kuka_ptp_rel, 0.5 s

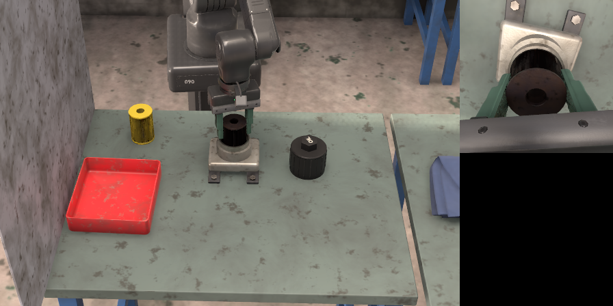R joints -12 37 92 0 51 0, 530 29 98, 0 0 -100, 20 -98 0, 56. Torso joints 432. Camera 1910 -61 1221, -76 4 -65, 6 100 -1

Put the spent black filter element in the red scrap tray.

PTP_REL {A1 1.64, A2 -6.76, A3 -5.75, A4 0.00, A5 12.49, A6 -0.67}
GRIP(50.1)
